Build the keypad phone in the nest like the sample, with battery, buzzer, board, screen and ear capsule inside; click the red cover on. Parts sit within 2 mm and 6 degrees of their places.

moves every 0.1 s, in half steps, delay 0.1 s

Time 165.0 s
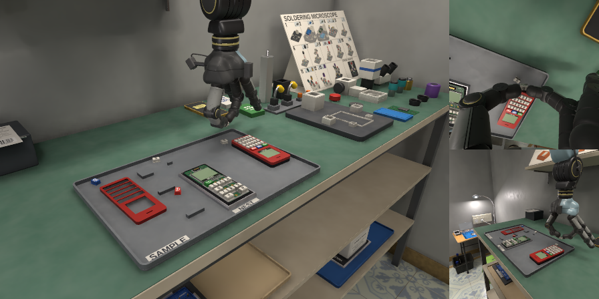C526 R503573434501600502542498591008t500483658i530619662m500514660r470620661e528401384

R502496436500406500500i500499501e531478498
R502500434498406500500
R502500436498406500500
R502500436500408500500
R504500434500408500500e512488497
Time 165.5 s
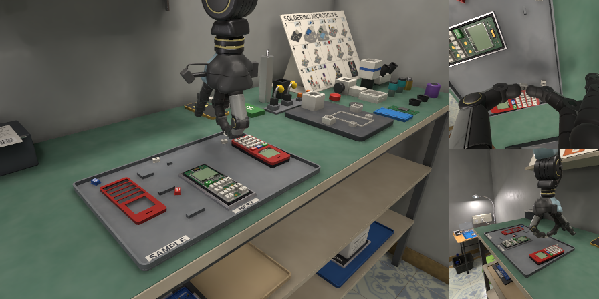C526 R503572416499600502455498589008t500483658i530618662m500514660r470621661e534395383

R502500434498406500500e516490498
R504500436498406500500e508494499
R504500438500408500500e500490498
R502502436500408500500e494488497
R502504434500408500500e480492498
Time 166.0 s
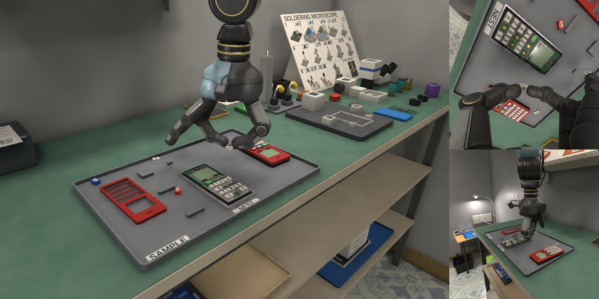C526 R504572398497600501402497520008t500483658i530618662m500514660r470621661e534391382

R502508436498408500500e470496498
R501514442498416500500e474506501
R502518450500430500500e490516503
R502524466500456500500e502524504
R502526482500478500500e499526506
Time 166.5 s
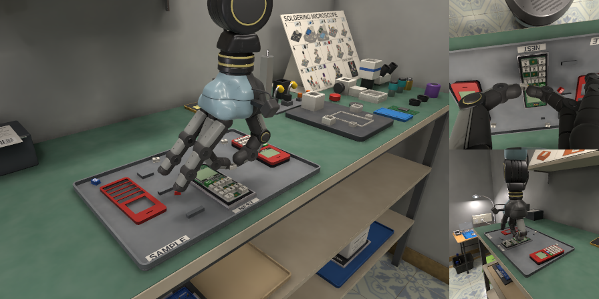C526 R505574383497600498418497443008t500483658i530618662m500514660r470621661e529391382

R501520494500492500500e500520504
R500512500e502514502
R500508498e500510502
R500502500500500500500e504504500
R500502500e504504500
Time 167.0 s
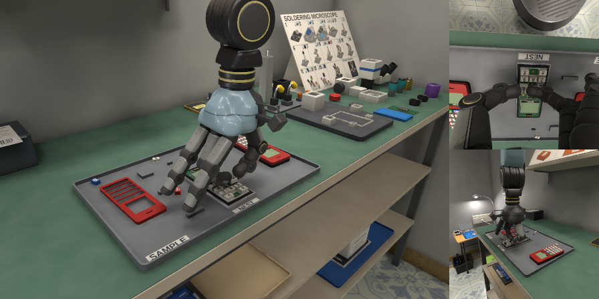C526 R505579380497600498424496435008t500483658i530618662m500514660r470621661e530396383

Re500502500
Re500498500
Re500502500
Re500500500
Re500500500
Re500500500
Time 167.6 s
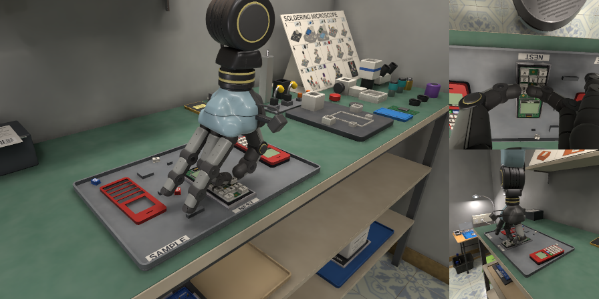C526 R505579380497600498424496435008t500483658i530618662m500514660r470621661e530397383

Re500500500
Re500500500
Re500500500
hold
R500504498
R500506498
R500506498
hold
R498502500m500499500
Rt500499500m500501500
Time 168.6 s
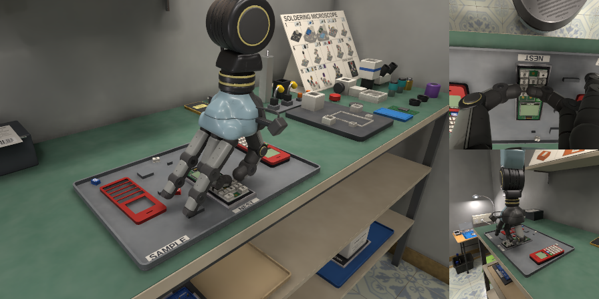C526 R505580380497600498424496435008t500483658i530618662m500514660r470621661e531398384

hold
Rt500498500m500502500
Rt500497500i500503498m500504500r500502498
Ri500505496r500503497
Ri500505496
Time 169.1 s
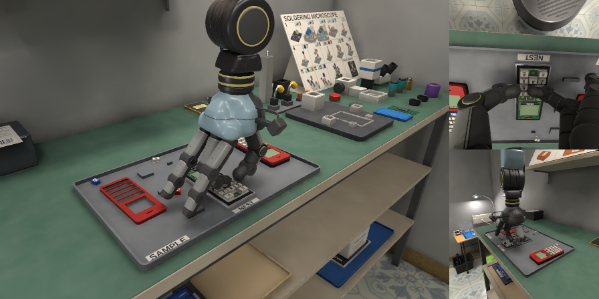C526 R505581380497600498424496435011t500481658i530619662m500516660r470621661e531398384

Rr500505496
Ri500503497
R500498500i500502498
R500494500
R498488500i500503497
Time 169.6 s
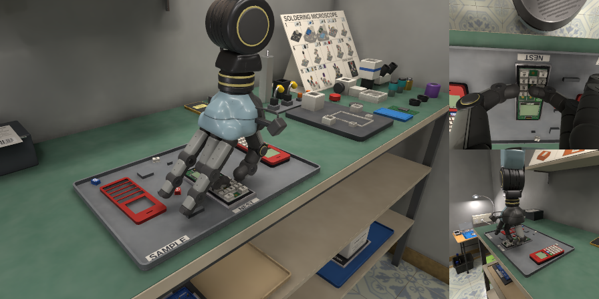C526 R505580380497600498424496435015t500480658i530623659m500518660r470624658e531398384

R490482499500492500500
R478476495500482498500
R449478492502462498500e433478490
R419486490502442498500e427490489
R407498489502432496500e423506489
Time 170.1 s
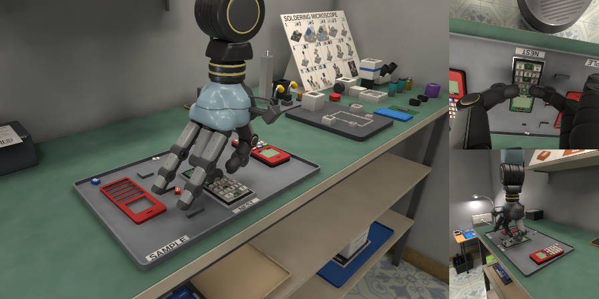C526 R499576379498600498435497424015t500480658i530622659m500518660r470625657e522393382

R411510489504434497500
R437520490502452498500
R464524496502472500500
R486520498
R498510500500498500500
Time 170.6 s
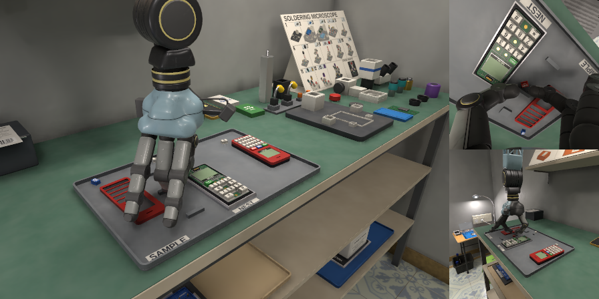C526 R480579377501600500479500402015t500480658i530622659m500518660r470625657e502396379

hold
hold
R500500500
hold
hold
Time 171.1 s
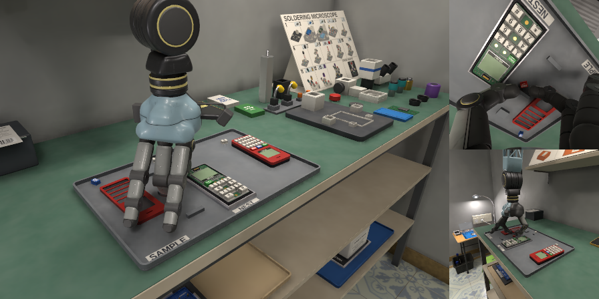C526 R480580377501600500480500402015t500480658i530622659m500518660r470625657e501397379

hold
R502506500
R504512500t500502500i500502498m500498500
R502512500t500505500m500495500
R500508498
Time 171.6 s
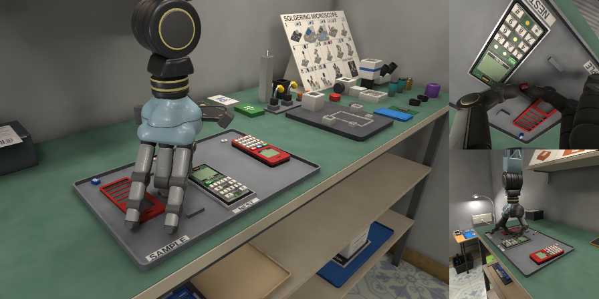C526 R480582377501600500480500402015t500480658i530622659m500518660r470625657e502399379

R500504498t500499500i500503497m500499500
Rt500500499i500502498m500499499r500497502
Ri500501499r500496503
Rt500501500i500501499r500495504
Ri500505496m500499501r500503498
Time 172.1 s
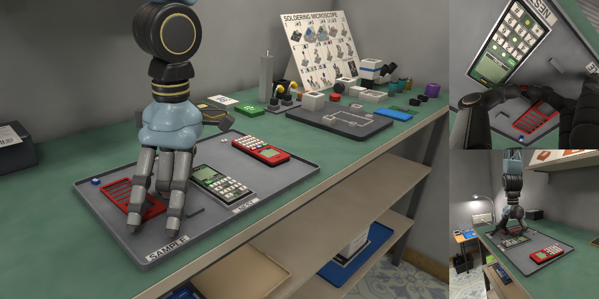C526 R480583377501600500480500402009t500482657i530620661m500514659r470622659e502400379

Rm500500501
R500496500i500503497m500499500r500501500
R500490500t500501500
R500488500i500497503
R500490498i500496503r500498502
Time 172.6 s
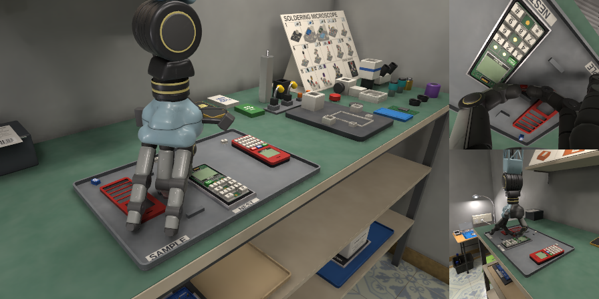C526 R480582377501600500480500402008t500483658i530623659m500514660r470623659e502399379

R498494500i500496504r500498502
hold
R500498500r500499500
Ri500500499
R502498500500502500500i500501499
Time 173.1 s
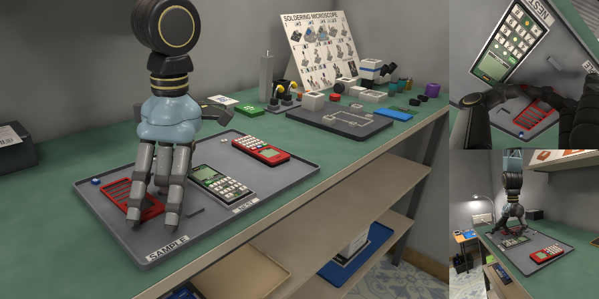C526 R480580377501600500480500402008t500483658i530619662m500514660r470620661e501397379

R508486503500508500500i500501499
R519474508500518502500i500499501e530478504
R542474519498538502500e553474509
R567484526496558502500e573484513
R577496532496568502500e589500517
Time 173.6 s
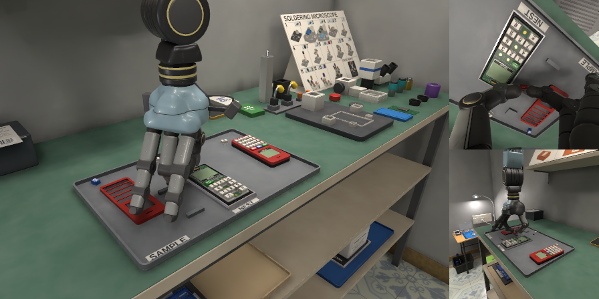C526 R485576379500600499465499406008t500483658i530619662m500514660r470615665e508393380

R573504529498566502500
R552512520498548502500
R529516512498526502500
R511514505500510500500
R502510500
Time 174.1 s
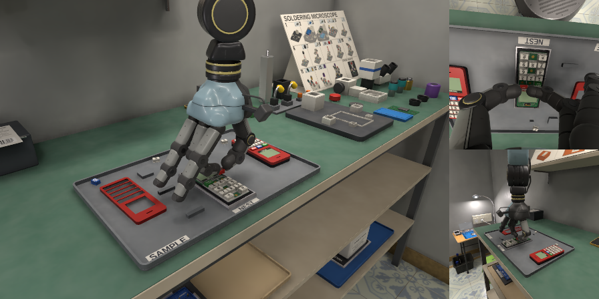C526 R500577385497600497425496434008t500483658i530618663m500514660r470615665e525395383

R498506500
R498504500
R500502500
hold
hold
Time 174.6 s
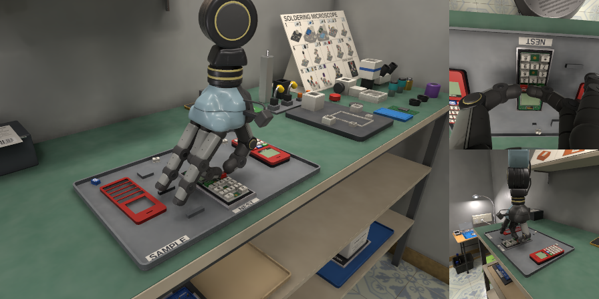C526 R500579385498600498424497435008t500483658i530618663m500514660r470615665e525397383

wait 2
R500502498
R500506496
hold
R500504500r500505496
Rr500502499
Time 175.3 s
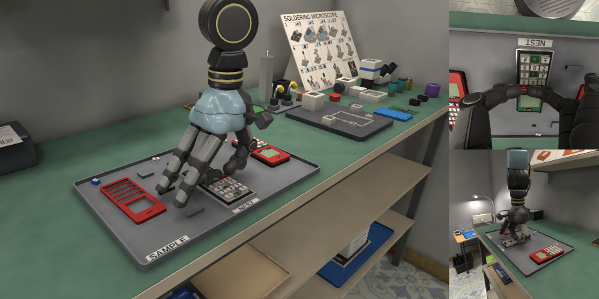C526 R501580385498600498425497434008t500483658i530618663m500514660r470615665e525397383

Rt500499500m500501500r500501500
Rr500499501
Rt500498500m500502500
Rt500497500i500503498m500503500r500503497
Ri500505496m500503500r500506495
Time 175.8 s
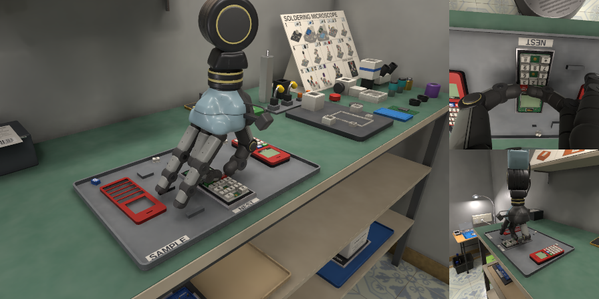C526 R501580385498600498425497434009t500482658i530618663m500515660r470616665e525398383

Ri500505496r500508493
Ri500504497
Rr500504497
hold
R500494500i500502498r500501499
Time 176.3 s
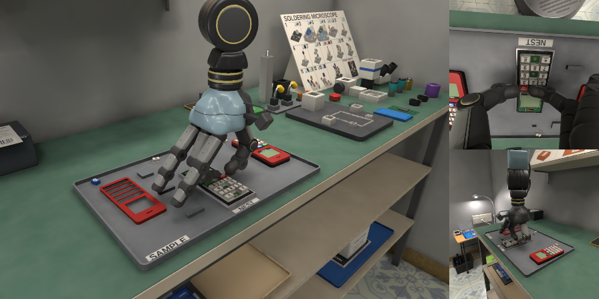C526 R501580385498600498425497434015t500480658i530623658m500518660r470624658e525398383

R500488500
R491480505500502500500r500502498e497480496
R476474513500504500500r500503497e504480497
R448474532500508500500i500503497e526494501
R422478549500514500500e530516506
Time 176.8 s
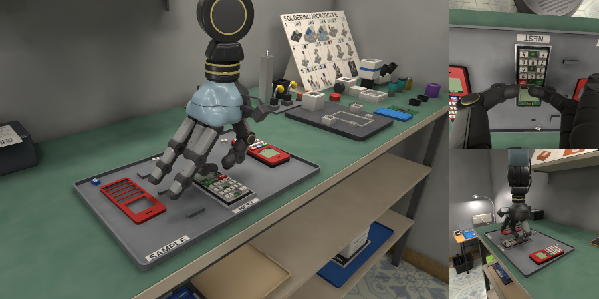C526 R498576386497600498424497436015t500480658i530623659m500518660r470622659e525394383

R406488559498518502500e519530506
R397498564498518502500r500504496e499542506
R400508562500518502500e483552506
R409518555500516502500
R437528539500510502500
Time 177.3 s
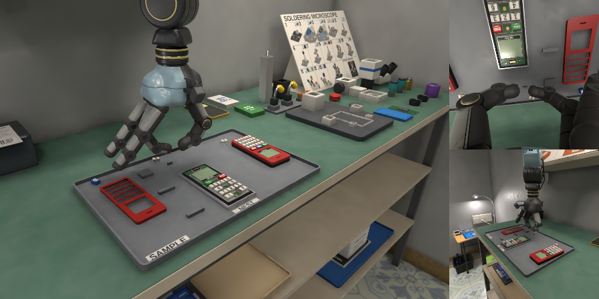C526 R473574402497600497415495448015t500480658i530622659m500518660r470622659e528404384

R465532522502506502500
R487522508
R498510504
hold
hold
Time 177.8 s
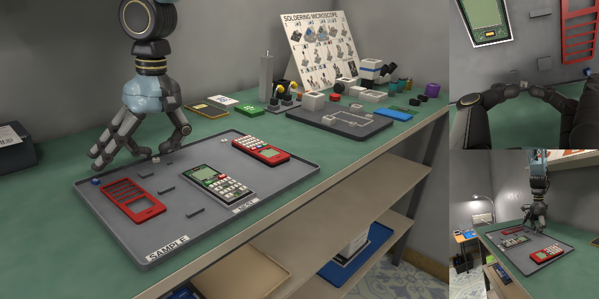C526 R464580408496600497412495453015t500480658i530622659m500518660r470622659e523413385

hold
hold
hold
R500506498
R498512498t500502500i500502498m500498500r500503498
R498514500500498500500t500505500m500495500
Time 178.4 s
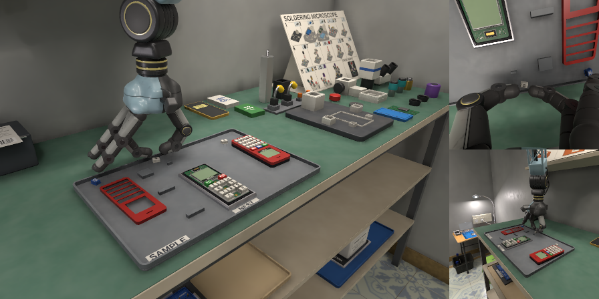C526 R464581408495600497412495453015t500480658i530622659m500518660r470622659e523413385

R498510500
Rt500501499m500499499r500501499
Rt500500499i500501499m500499499r500498502
Rr500496504
Ri500500499r500495504
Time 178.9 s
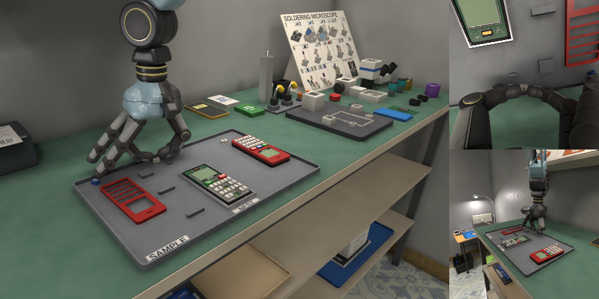C526 R464583407495600497412495452008t500483657i530621660m500514660r470624657e522415385

Rt500501500i500501499r500497502
R500498500
R500494500r500499501
R502488500500502500500i500503497
R504476498500508500500
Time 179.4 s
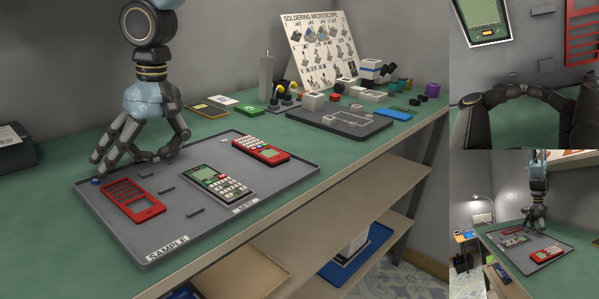C526 R464583408495600497412495452008t500483657i530618663m500514660r470620661e522415385

R509466493500518500500
R518464482500542500500r500499501e467432490
R529468473500566500500e444422483
R534478470498580500500i500505496
R538486468498584498500r500501499
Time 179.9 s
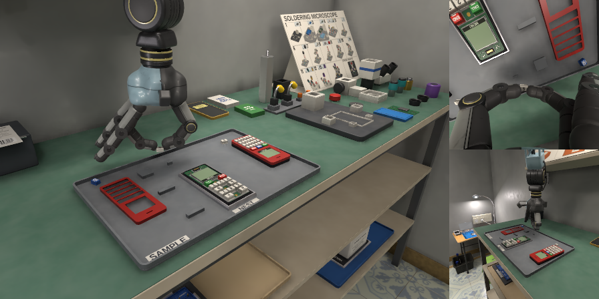C526 R468575404494600499402494481008t500483657i530616665m500514660r470618662e516401382

R542494467498586498500
R541498465500590498500
R543500465500596500500r500499500
R543500465500596500500
R545500465500596500500
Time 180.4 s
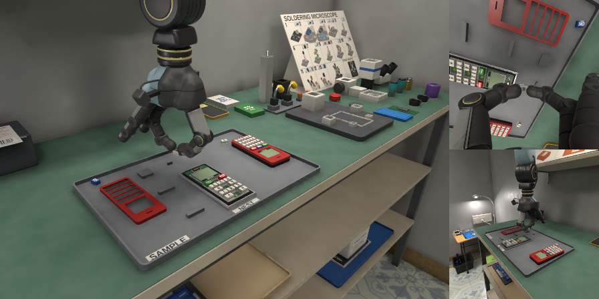C526 R479573395496600503421495562008t500483657i530620662m500514660r470619662e497390376

R543500465500596498500
R543500463498594498500
R545500463498594500500
R545502465500594500500
R543504465500594498500
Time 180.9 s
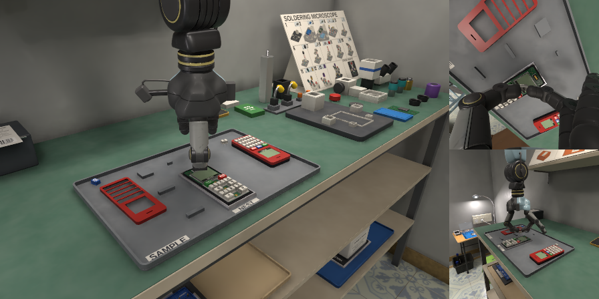C526 R491573386500600505501495600008t500483657i530620662m500514660r470617662e491388373

R538508466500590500500
R536512468500582500500
R529516477498558500500
R516516488500534500500
R505514495500516500500
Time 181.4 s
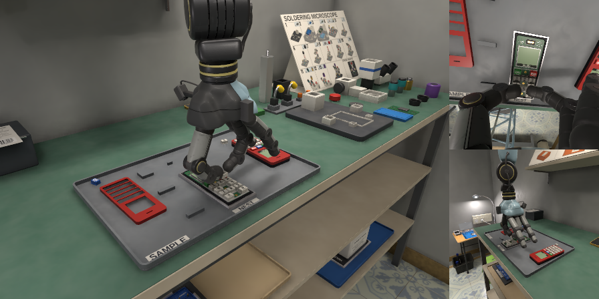C526 R501575378504600503571495570008t500483657i530620661m500514660r470618662e495390375

R500512498
R500510500
R500506500
Rm500499500
hold
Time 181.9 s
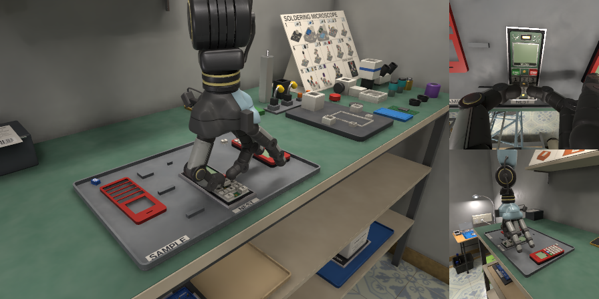C526 R502578377504600503576495565008t500483657i530620661m500514660r470618662e496393376

hold
hold
hold
R500504500
R500506502
R500506502
